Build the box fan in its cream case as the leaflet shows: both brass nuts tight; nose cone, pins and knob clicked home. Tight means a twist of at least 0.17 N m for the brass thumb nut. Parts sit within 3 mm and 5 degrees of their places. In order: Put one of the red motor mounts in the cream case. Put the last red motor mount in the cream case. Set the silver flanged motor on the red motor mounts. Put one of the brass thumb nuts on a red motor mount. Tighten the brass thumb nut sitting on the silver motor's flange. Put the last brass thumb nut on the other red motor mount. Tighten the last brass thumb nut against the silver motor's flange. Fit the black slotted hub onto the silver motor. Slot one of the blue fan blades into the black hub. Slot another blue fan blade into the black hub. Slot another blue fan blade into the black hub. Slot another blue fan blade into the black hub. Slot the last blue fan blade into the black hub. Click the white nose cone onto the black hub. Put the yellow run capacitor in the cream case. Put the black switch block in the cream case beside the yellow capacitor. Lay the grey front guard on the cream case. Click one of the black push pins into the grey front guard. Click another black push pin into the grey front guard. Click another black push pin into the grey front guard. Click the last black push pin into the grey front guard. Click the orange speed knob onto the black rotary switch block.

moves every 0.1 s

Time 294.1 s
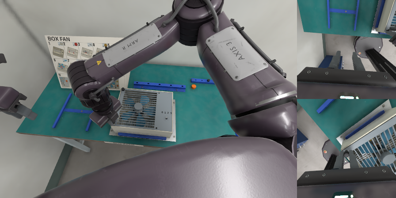C558 R461632303500600500559500581014e526533323 L405591291500600500599500489033e379514223

R501506499
R501505499
R501505499
R501506499
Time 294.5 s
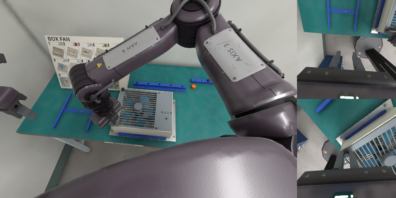C558 R460635303500600500559500581014e525535323 L405591291500600500599500489033e378514223

R501506499
R501506499
R501507499
R501508499
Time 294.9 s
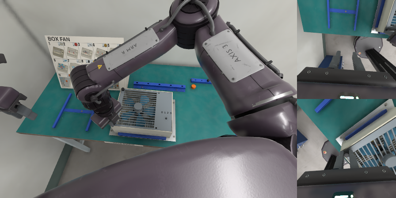C558 R460636303500600500559500581014e524535323 L405591291500600500599500489033e378514223

R501508499
R501508499
R501500500
hold
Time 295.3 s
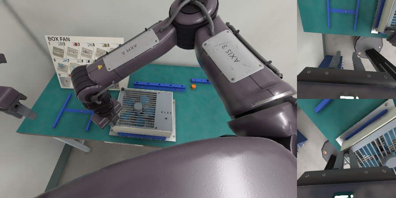C558 R460636303500600500559500581014e524536323 L405591291500600500599500489033e378514223

hold
hold
hold
hold
R501498499
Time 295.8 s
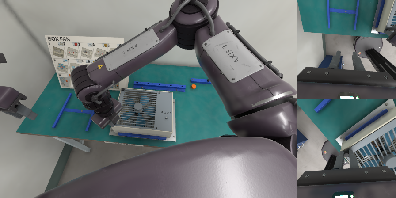C558 R460636303500600500559500581014e525536323 L405591291500600500599500489033e378514223

hold
R501497499
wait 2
R501498499
R501499499500500500511
hold
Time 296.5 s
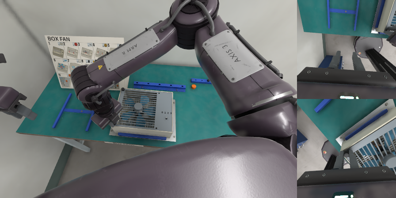C558 R461636303500600500559500581014e525536323 L405591291500600500599500489033e379514223

hold
hold
hold
hold
hold
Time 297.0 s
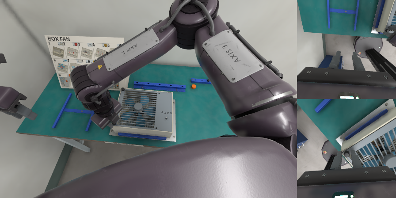C558 R460636303500600500559500581025e525536323 L405591291500600500599500489033e379514223

hold
R502498500
R505488502
R510478505
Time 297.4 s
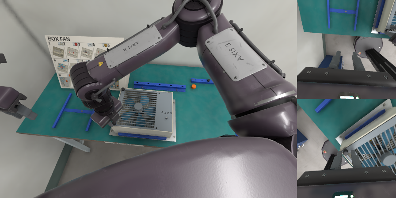C558 R462632304500600500559500581025e526534323 L405591291500600500599500489033e379514223

R525479514
R540487522
R547494526
R548498527
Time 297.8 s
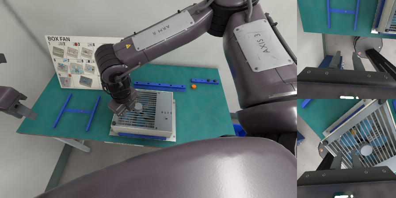C558 R478627314500600500559500581025e543530326 L405591291500600500599500489033e378514223

R548499528e548495501
R548500527e547495497
R547500527
R548500527
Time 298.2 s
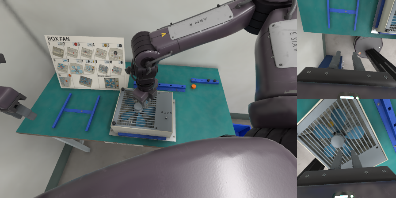C558 R499627326500600500559500581025e565528325 L405591291500600500599500489033e378514222

R548499527
R548500528500500500500
R548499528e537501485
R548499527e531501485
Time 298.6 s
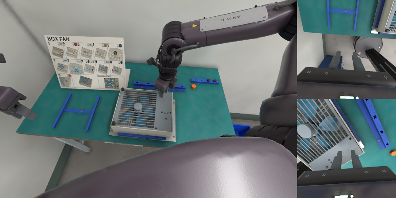C558 R520627339500600500559500581025e584529319 L405591291500600500599500489033e378514222

R547499527e529503485
R547500527e526505485
R547500527e522505486
R547499527e517504488
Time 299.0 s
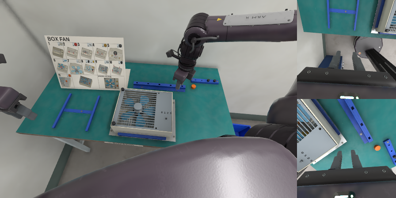C558 R539628350500600500559500581025e596531311 L405591291500600500599500489033e378514222

R547499527
R548500527
R547499528
R547499527
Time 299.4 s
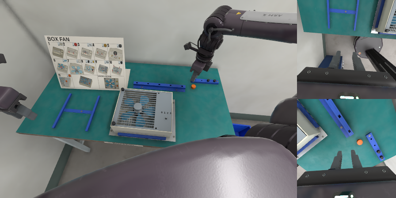C558 R562627364499600500559501581025e602534307 L405591291500600500599500489033e378514222

R547499527
R547500527
R546501527
R544505526e491512511
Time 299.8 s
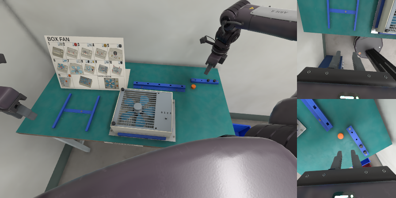C558 R583628376500600500559501581025e602535307 L405591291500600500599500489033e378514222

R540515523
R534526518e483519517
R523534513501499499500e485523515
R512538507e486527512
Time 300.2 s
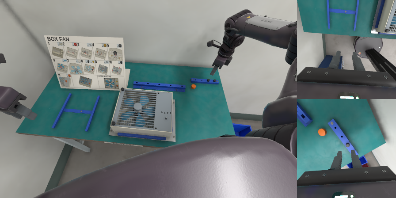C558 R596641384500600499558500581025e596543313 L405591291500600500599500489033e378514222

R505533502
R501524499
R499514499
R499506499
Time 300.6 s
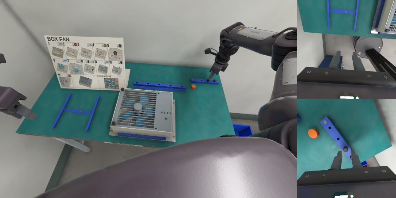C558 R597651385500600500559500581025e593550316 L405591291500600500599500489033e378514222

R499502498
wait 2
R499498499
R499499499
R498505499
